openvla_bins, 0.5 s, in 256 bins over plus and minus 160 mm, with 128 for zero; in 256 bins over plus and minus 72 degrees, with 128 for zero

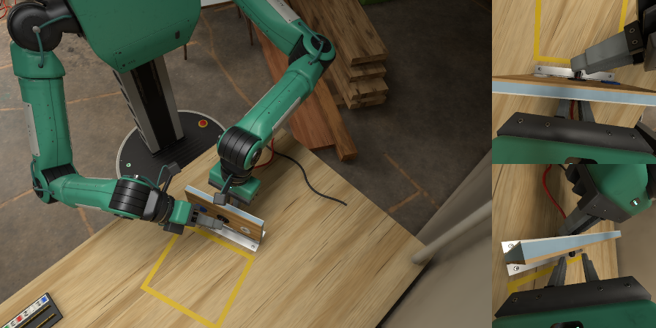R -78 143 849, 78 34 52, 57 -8 -82, 31. L -38 106 880, -12 67 73, -86 -45 26, 16. Camera 873, 0 -51 -86

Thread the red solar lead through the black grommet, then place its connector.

133 127 133 128 128 128 71 128 128 127 128 128 128 0
